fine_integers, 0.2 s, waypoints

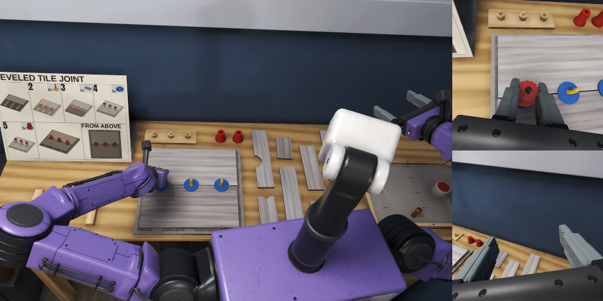R 416 -375 393, 94 16 -29, 22 -95 21, 94. L 497 262 96, 61 -25 -75, -39 -92 0, 27. Base. Camera -183 236 1048, 60 -16 -78, -19 -98 6
41589,-37493,39267,24539,4793,18518,9400,49687,26209,9573,27666,-5599,10368,2745,0,0,0

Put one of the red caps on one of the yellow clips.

41587,-37509,39262,24538,4791,18521,9400,49638,26292,9158,27634,-5439,10447,2147,0,-4,0
